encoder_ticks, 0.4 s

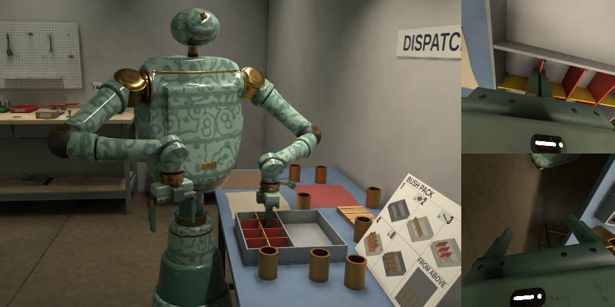R joints 53 55 -72 120 97 -106 96, 352 -239 156, 0 0 -100, 0 100 0, 110. L joints 41 41 -82 114 74 -98 -13, 294 156 45, 0 0 -100, 89 -45 0, 2. Torso joints 480. Base. Camera 1352 -695 634, -81 53 -24, 54 84 1
2647,2672,1224,3416,3149,842,3141,110,2510,2509,1115,3346,2889,929,1904,2,480,0,0,2048

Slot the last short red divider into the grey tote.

2648,2672,1224,3415,3150,842,3140,110,2504,2504,1114,3331,2879,941,1894,0,480,0,0,2048
